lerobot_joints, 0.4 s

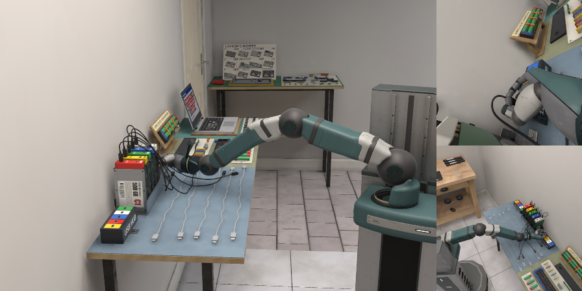R joints 83 65 61 -31 100, 190 -857 88, 68 -73 4, -71 -67 -20, 0, tips 17 38 106, 19 53 109, 6 44 69. Torso joints 494. Base. Camera 1588 312 681, -81 -50 -29, -52 85 -2
{"j1.pos": 83.4, "j2.pos": 64.9, "j3.pos": 61.2, "j4.pos": -31.1, "j5.pos": 100.4, "grip.pos": 0, "thumb_x.pos": 17.2, "thumb_y.pos": 38.3, "thumb_z.pos": 106.0, "index_x.pos": 19.1, "index_y.pos": 52.7, "index_z.pos": 108.6, "middle_x.pos": 6.4, "middle_y.pos": 44.0, "middle_z.pos": 68.9, "t1.pos": 494.1, "forward.pos": 0.0, "left.pos": 0.0, "turn_left.pos": 0.0}

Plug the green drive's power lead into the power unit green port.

{"j1.pos": 83.4, "j2.pos": 66.1, "j3.pos": 60.5, "j4.pos": -31.5, "j5.pos": 100.3, "grip.pos": 0, "thumb_x.pos": 18.0, "thumb_y.pos": 41.7, "thumb_z.pos": 104.5, "index_x.pos": 19.9, "index_y.pos": 48.5, "index_z.pos": 106.1, "middle_x.pos": 6.4, "middle_y.pos": 44.0, "middle_z.pos": 69.1, "t1.pos": 494.0, "forward.pos": 0.0, "left.pos": 0.0, "turn_left.pos": 0.0}
